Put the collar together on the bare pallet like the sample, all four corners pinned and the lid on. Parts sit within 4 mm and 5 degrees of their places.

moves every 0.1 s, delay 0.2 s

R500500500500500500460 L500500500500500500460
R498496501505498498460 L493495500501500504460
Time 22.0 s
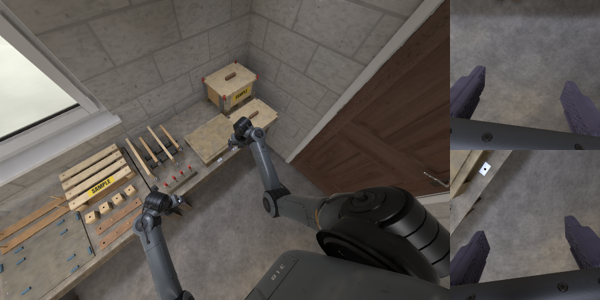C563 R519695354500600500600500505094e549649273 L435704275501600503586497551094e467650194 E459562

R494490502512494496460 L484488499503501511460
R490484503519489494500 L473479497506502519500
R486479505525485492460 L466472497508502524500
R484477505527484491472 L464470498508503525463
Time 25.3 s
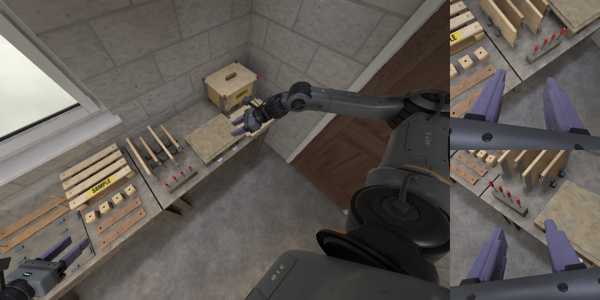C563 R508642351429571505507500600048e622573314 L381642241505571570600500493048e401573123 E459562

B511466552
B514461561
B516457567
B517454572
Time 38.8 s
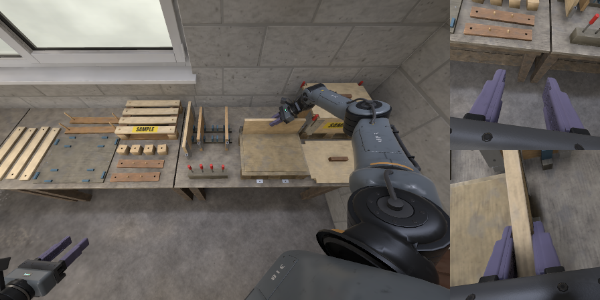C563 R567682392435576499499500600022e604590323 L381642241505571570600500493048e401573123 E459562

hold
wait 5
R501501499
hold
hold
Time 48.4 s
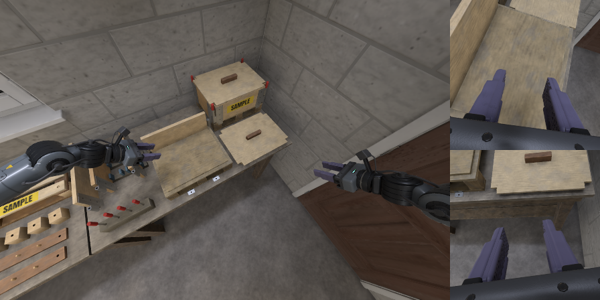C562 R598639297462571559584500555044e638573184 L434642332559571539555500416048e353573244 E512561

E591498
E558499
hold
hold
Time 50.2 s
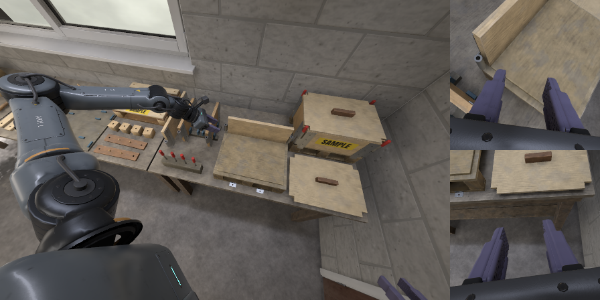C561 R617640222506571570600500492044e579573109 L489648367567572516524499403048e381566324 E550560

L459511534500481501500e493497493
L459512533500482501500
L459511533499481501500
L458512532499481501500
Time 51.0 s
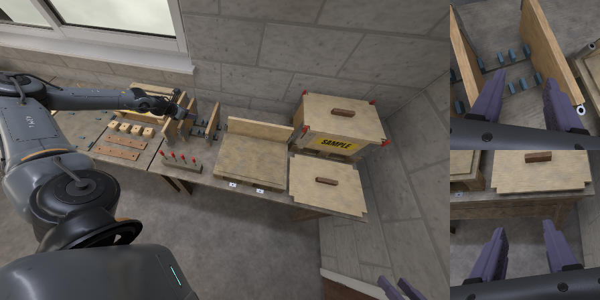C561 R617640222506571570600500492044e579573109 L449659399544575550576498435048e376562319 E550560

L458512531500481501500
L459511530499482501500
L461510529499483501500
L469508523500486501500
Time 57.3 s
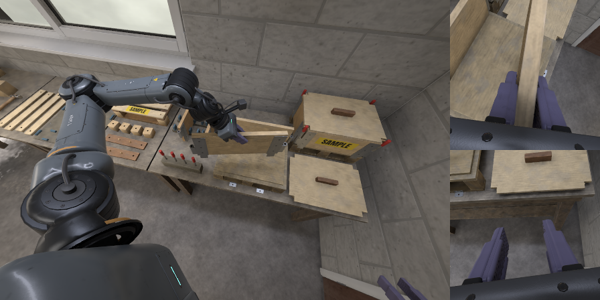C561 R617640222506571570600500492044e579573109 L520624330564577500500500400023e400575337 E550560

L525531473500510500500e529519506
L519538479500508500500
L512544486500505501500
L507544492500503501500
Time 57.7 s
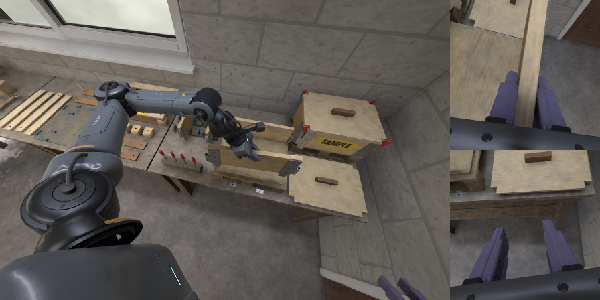C561 R617639222506571570600500492044e579573109 L533636317563577489482501402023e416583341 E550560

L502535497
L499523500
L498511502
L499502502
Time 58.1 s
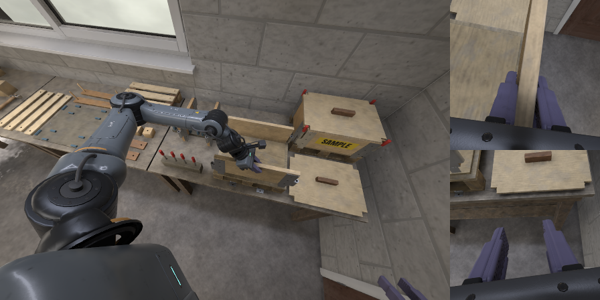C561 R617639222506571570600500492044e579573109 L536652313563577486478500403023e420592340 E550560

hold
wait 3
L500497501
L501497502
hold
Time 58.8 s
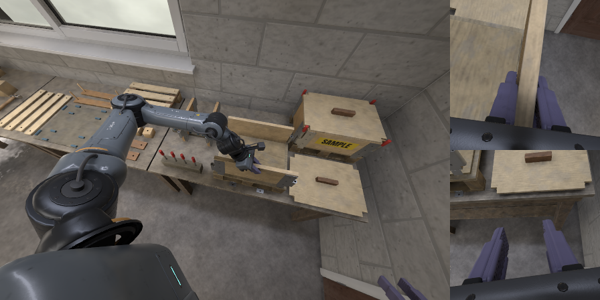C561 R617640222506571570600500492044e579573109 L536655313562577486478500402023e420593340 E550560

hold
hold
L499505500500501500500
L498512500500501501500
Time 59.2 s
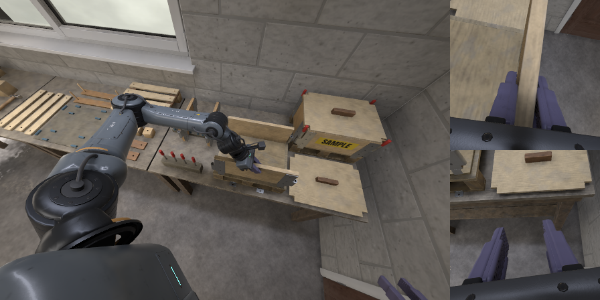C561 R617640222506571570600500492044e579573109 L536655314562577486478500402023e421593340 E550560

L498516501
L499516501
L499515501
L499512501
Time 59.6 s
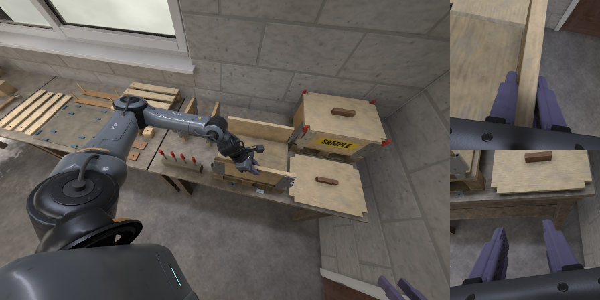C561 R617640222506571570600500492044e579573109 L536661314562577486477500403023e421595339 E550560

L500509502
L500505501
L499502501
L500501501500500500522
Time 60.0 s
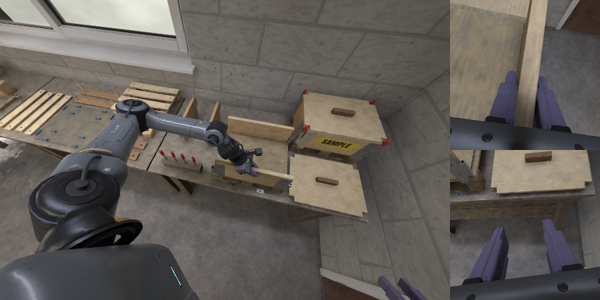C561 R617640222506571570600500492044e579573109 L536667314562577486477500403023e421598339 E550560

hold
hold
hold
hold
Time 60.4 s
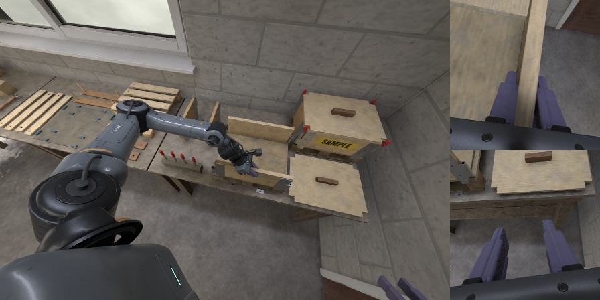C561 R617640222506571570600500492044e579573109 L536668314561578485477500403023e421598338 E550560

hold
hold
hold
hold
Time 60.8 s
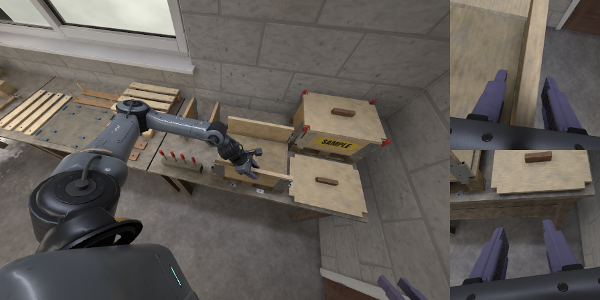C561 R617640223506571570600500492044e579573109 L536668314562577486477500403045e421598338 E550560

hold
hold
L500500499
hold
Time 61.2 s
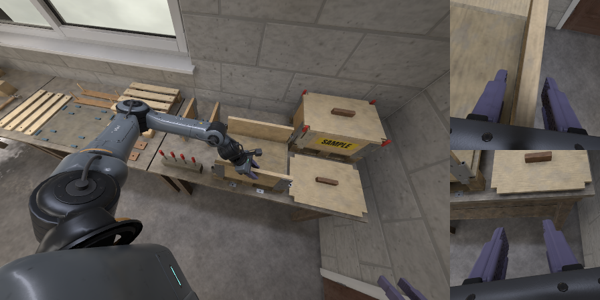C561 R617640223506571570600500492044e579573109 L536668314562578486477500403045e421598338 E550560

hold
hold
L500490500
L499478500
L498465503500497501500
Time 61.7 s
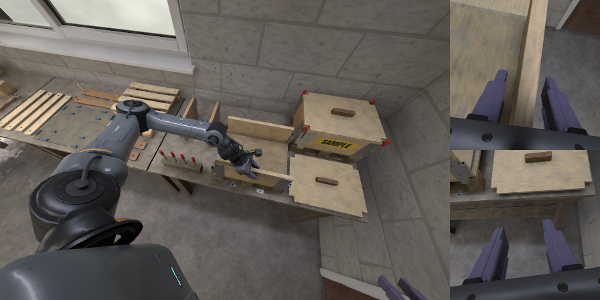C561 R617640223506571570600500492044e579573109 L536668314562578486477500403045e421598338 E550560

L496456506499494501504
L491456512499487502500
L485464519498479503500
L479477527497471504500e491482501
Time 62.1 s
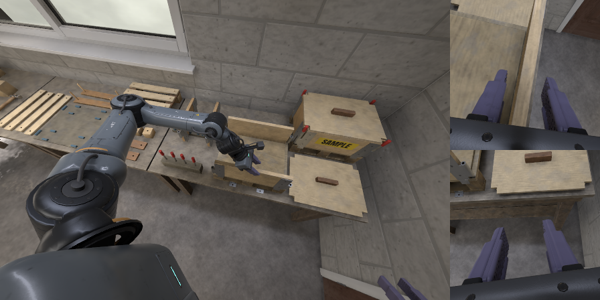C561 R617640223506571570600500492044e579573109 L535654315562578488482500402045e419593340 E550560

L474491532497465505500e493485501
L471501535497461506500
L470507536496459506500
L469508535496458506500
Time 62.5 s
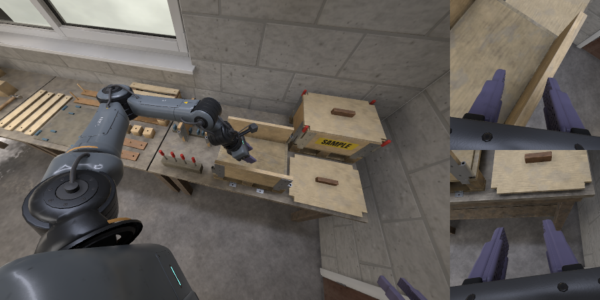C561 R617640222506571570600500492044e579573109 L527643324559581507517496401049e415585341 E550560

L468509534497459506500e519489506
L472508530498465506500e520482507
L477506525498470505500e520475507
L478506522497472504500e518468505
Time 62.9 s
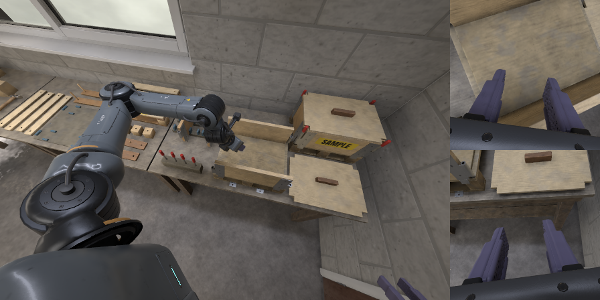C561 R617640222506571570600500492044e579573109 L512646341535587535576495435049e419583342 E550560

Re500499500 L473506525496467503500e514467503
Re500501500 L469508529495462501500e510473502
Re501502500 L468508530495459499500e504480500
L468507530495459498500e500481499
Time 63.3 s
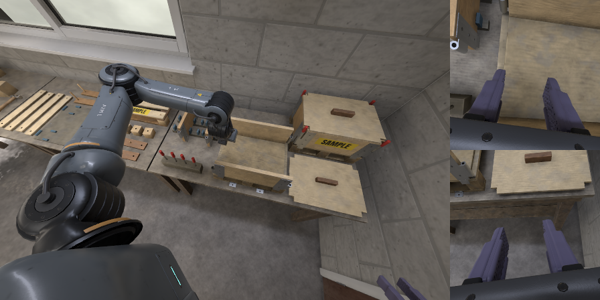C561 R617640223506571570600500492044e579573109 L501649352512590542597498478049e426570344 E550560

L468508529494459497500e501482499
L469508529494459497500e499488499
L470508528495459497500e496497499
L470508527495459497500
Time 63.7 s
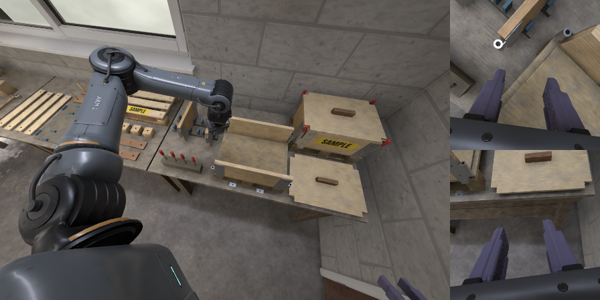C561 R617640222506571570600500492044e579573109 L486653366490593534592496540049e427562344 E550560

L470507528495459497500
L472507528495459496500e501505501
L472508527497460495500e499499500
L472508529500460495500
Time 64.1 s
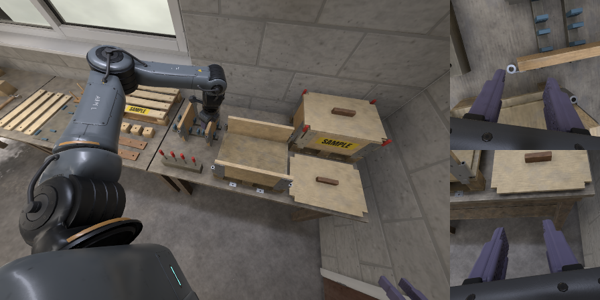C561 R617639222506571570600500492044e579573108 L473655378478596515550497587049e426562344 E550560

L473507530502459495500
L474507530504459495500
L474507530504460495500
L473508531504460494500
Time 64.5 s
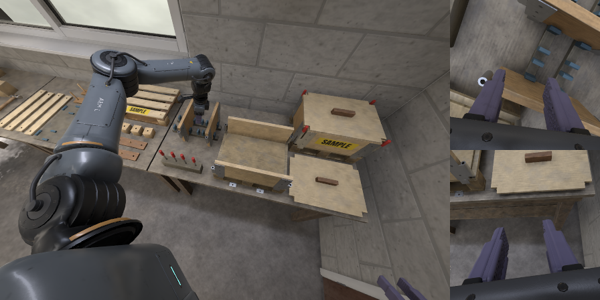C561 R617640223506571570600500492044e579573109 L462659389480598501496498600049e425564344 E550560

L473508531504459494500
L473508531504459495500
L474511531504461495500
L477516529504464495500e528524500
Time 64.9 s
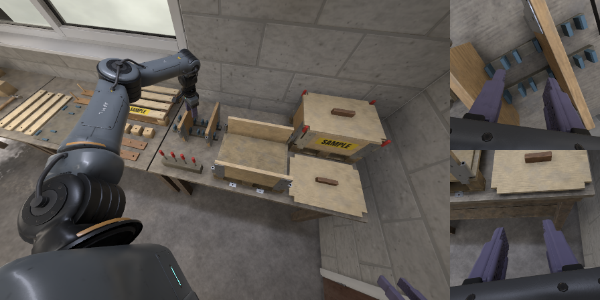C561 R617640223506571570600500492044e579573109 L450662403490599497437496578049e425570344 E550560

L483518521503473497500e527522499
L491517512502485498500
L496510506
hold
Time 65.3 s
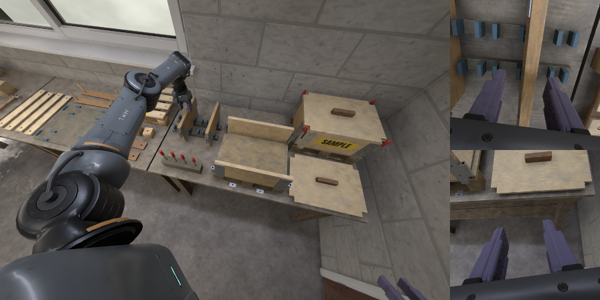C561 R617640223506571570600500492044e579573109 L439669416499600499404499527049e436579344 E550560

L500500502
hold
hold
L499509500
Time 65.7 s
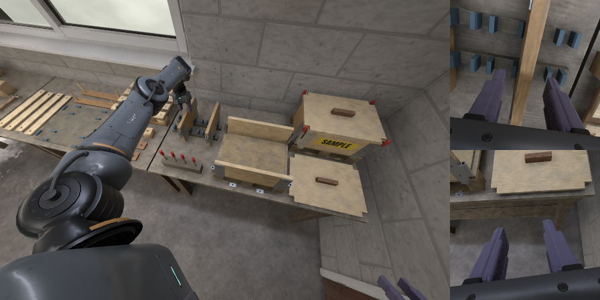C561 R617640223506571570600500492044e579573109 L438671418500600500403500523049e439583344 E550560

L499519500
L500527498500499500500
L501530499500499500460
L500527500500500500460
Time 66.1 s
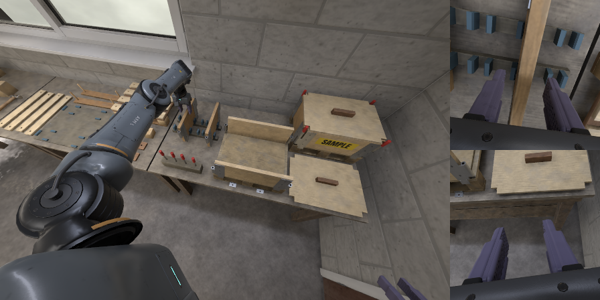C561 R617640223506571570600500492044e579573108 L438674418500600500403500523049e440586343 E550560

L500521500501500500460
L500511501501500500460
L501503501500500500468
hold
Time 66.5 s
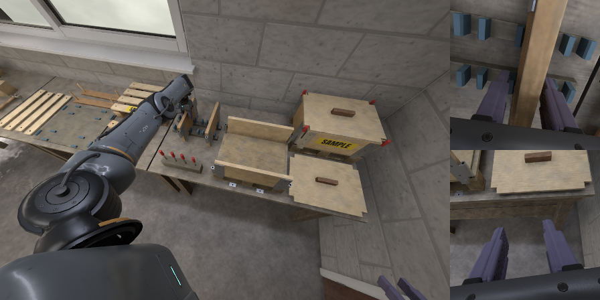C561 R617640222506571570600500492044e579573109 L438687417500600500403500522032e442594341 E550560

hold
hold
hold
L500490501
L500478501
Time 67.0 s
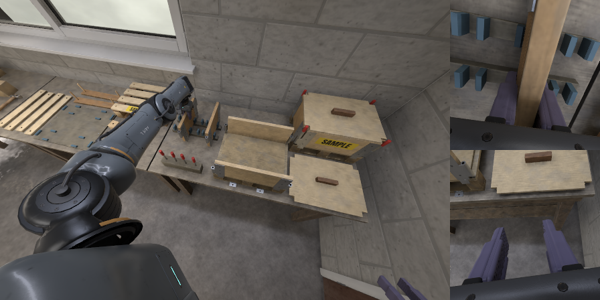C561 R617640222506571570600500492044e579573109 L438688417500600500402500522023e442595341 E550560

L500461503501500500500
L500447503
L500442501500501500500e485460508
L500443500500504500500e474457506
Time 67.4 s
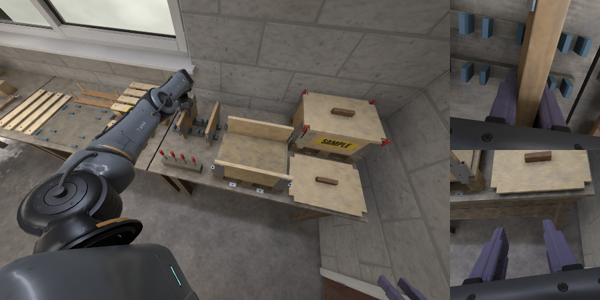C561 R617640222506571570600500492044e579573109 L438680417499600500403499522023e441589343 E550560

L501444499500508499500e473460503
L502447499500512499500e480465499
L504456498500519500500e486471498
L504467497500525500500e488478498
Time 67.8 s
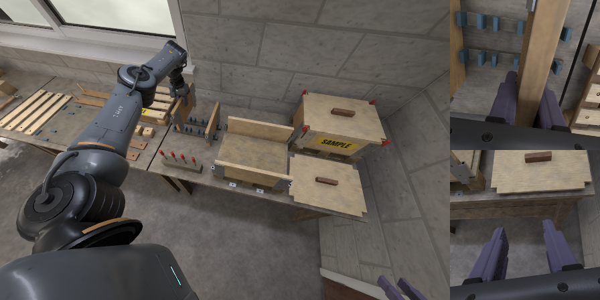C561 R617640222506571570600500492044e579573109 L438656417499600500404499529023e432572345 E550560

L504479496500529500500e489485498
L505489495500531500500e489491498
L507495494500532500500e489493498
L508497493500533499500e487491497
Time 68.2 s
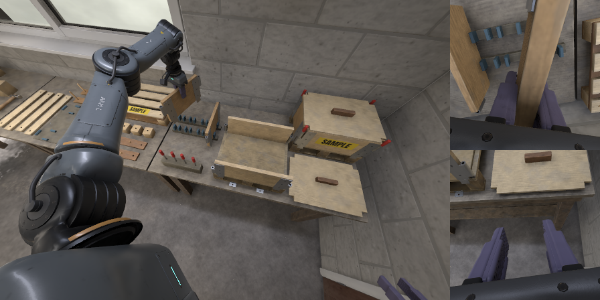C561 R617640222506571570600500492044e579573109 L439642416499600501421499561023e427562344 E550560

L509498491500532499500
L510498489500532500500
L512497488500532500500
L514497486500532500500
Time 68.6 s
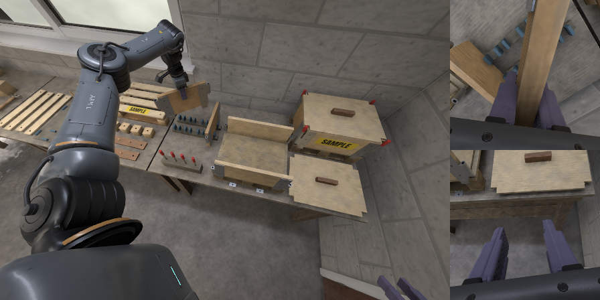C561 R617640222506571570600500492044e579573109 L443642412500600500461500592023e421559343 E550560

L515497484500532500500
L517497482500533499500
L519497480500533499500
L520498479500532500500
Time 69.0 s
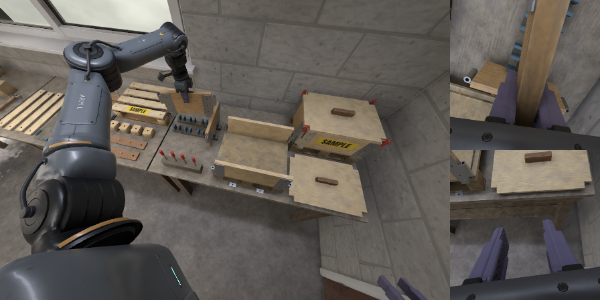C561 R617640222506571570600500492044e579573109 L449641405500600501511499599023e416558342 E550560

L523498477499532500500
L525497475499533500500
L526497472500533500500
L528497469500532499500e500494499
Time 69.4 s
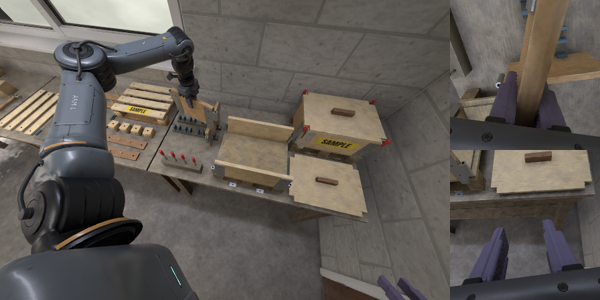C561 R617640222506571570600500492044e579573109 L458642396500600500559500581023e412557341 E550560

L531497466500532499500
L534497464500533500500
L535498463499533500500
L534499464499532500500
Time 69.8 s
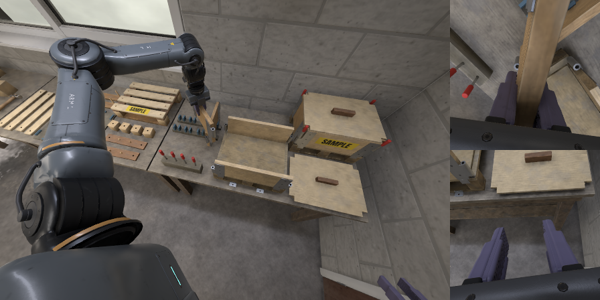C561 R617640222506571570600500492044e579573109 L471641382501600500591499541023e413555340 E550560

L531504467500529500500e518493503
L526510472500525500500e518495503
L516514482499516500500e514499502
L506514493499506500500
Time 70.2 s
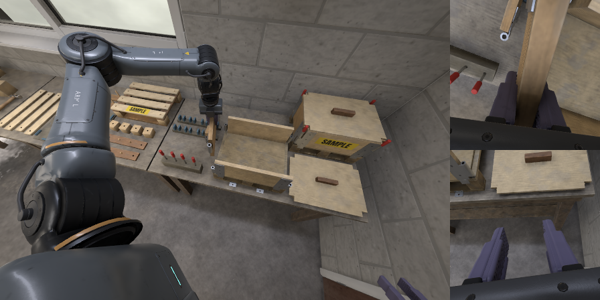C561 R617640222506571570600500492044e579573109 L486643366500600500600500493023e420553342 E550560

L501507499
L500500501
hold
L500498501500500500500
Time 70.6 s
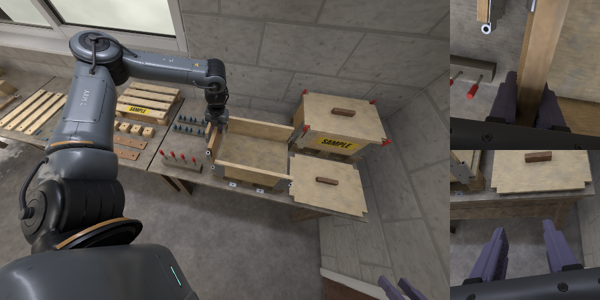C561 R617639222506571570600500492044e579573109 L490648360500600499597500478023e424553343 E550560

L500499501
L502506502501501500500
L504515502
L504524501
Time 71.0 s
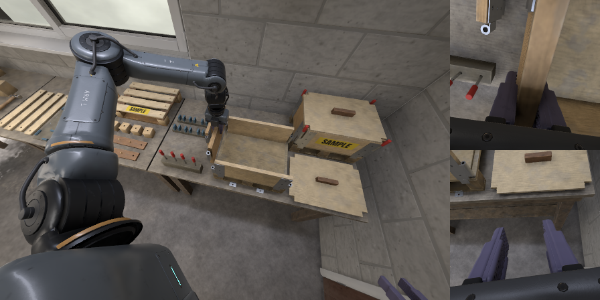C561 R617639222506571570600500492044e579573109 L490649361500600499597500478023e424553343 E550560

L504529501e508518504
L502529501e507517503
L501526500e506516502
L501521500e502516502
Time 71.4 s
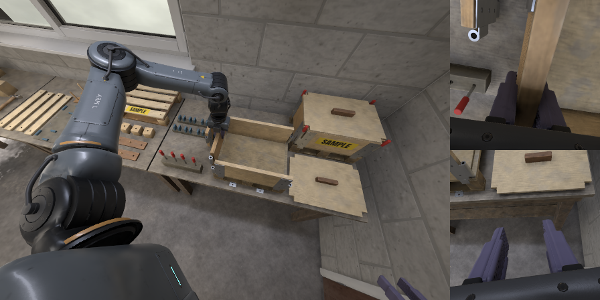C561 R617640222506571570600500492044e579573109 L492662361500600500597500477023e427559344 E550560

L501517501
L501512501
L501507500
L500502501
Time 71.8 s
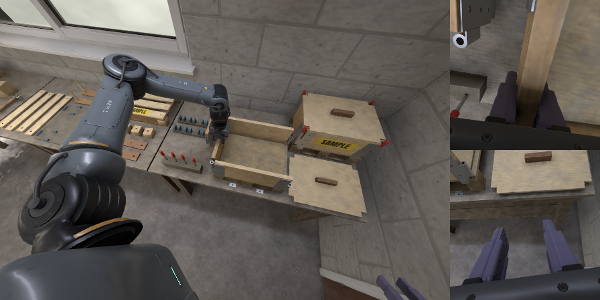C561 R617641222506571570600500492044e579573109 L492673361500600500597500477023e430567345 E550560

L500501501500500500522
hold
hold
hold
hold
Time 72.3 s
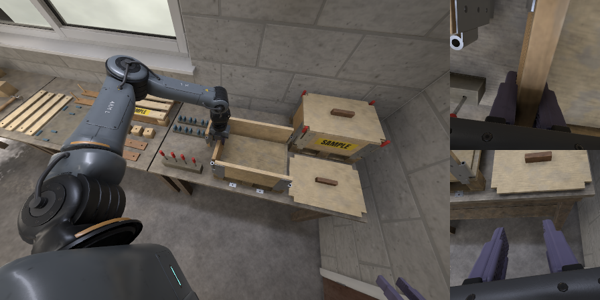C561 R617641223506571570600500492044e579573109 L492674361500600500597500477023e431568345 E550560

hold
hold
hold
L500490500
L500479500
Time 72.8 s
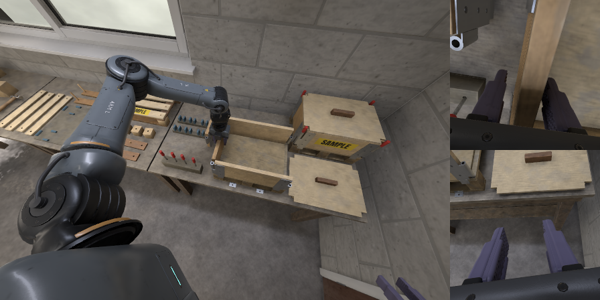C561 R617641223506571570600500492044e579573109 L492674361500600500597500477045e431568345 E550560

L499467503501500500500
L498459506502500499504
L497459513505500499500
L494466520508500499500
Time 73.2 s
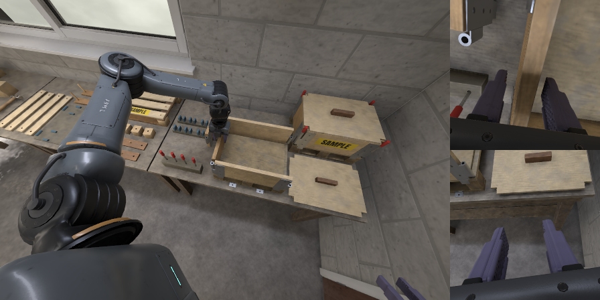C561 R617641222506571570600500492044e579573109 L492666361500600501597500477045e428565344 E550560

L492480528512500497500
L489494536515500497500e481498496
L487507542518500496500e484504497
L488513547520500495500
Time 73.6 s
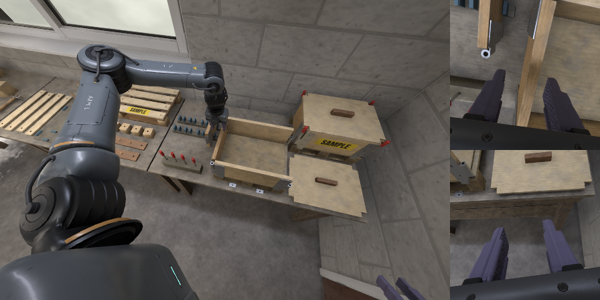C561 R617641223506571570600500492044e579573109 L490651370504599513597499477049e420560343 E550560

L487517547520500495500
L486518547520500495500e481519497
L487520544519500496500
L488523539517500496500
